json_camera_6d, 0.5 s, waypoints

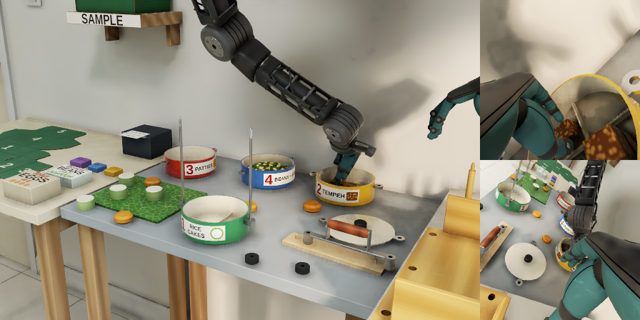R 430 -41 1012, 0 94 33, -72 -22 65, 96, tips 15 -12 123, 21 106 124, 4 106 125, -13 107 122. L 268 48 1380, -19 83 52, -52 36 -77, 16, tips 14 -25 124, 15 -69 126, 7 -43 69, -10 -41 60. Base. Camera 1294, 0 -95 -33
{"right": {"position": [0.430, -0.041, 1.012], "rotation": [-0.692, 0.238, -0.681, -0.722, -0.225, 0.655], "gripper": 0.096, "thumb": [0.015, -0.012, 0.123], "index": [0.021, 0.106, 0.124], "middle": [0.004, 0.106, 0.125], "ring": [-0.013, 0.107, 0.122]}, "left": {"position": [0.268, 0.048, 1.380], "rotation": [0.830, 0.417, -0.370, -0.525, 0.360, -0.771], "gripper": 0.016, "thumb": [0.014, -0.025, 0.124], "index": [0.015, -0.069, 0.126], "middle": [0.007, -0.043, 0.069], "ring": [-0.010, -0.041, 0.060]}, "base": [0.000, 0.000, 0.000]}

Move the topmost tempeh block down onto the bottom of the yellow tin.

{"right": {"position": [0.429, -0.042, 1.013], "rotation": [-0.698, 0.235, -0.676, -0.716, -0.229, 0.659], "gripper": 0.096, "thumb": [0.015, -0.012, 0.123], "index": [0.021, 0.106, 0.124], "middle": [0.004, 0.106, 0.125], "ring": [-0.013, 0.107, 0.122]}, "left": {"position": [0.242, -0.004, 1.379], "rotation": [0.834, 0.418, -0.359, -0.515, 0.359, -0.778], "gripper": 0.016, "thumb": [0.015, -0.025, 0.125], "index": [0.015, -0.070, 0.126], "middle": [0.007, -0.043, 0.072], "ring": [-0.010, -0.040, 0.065]}, "base": [0.000, 0.000, -0.001]}
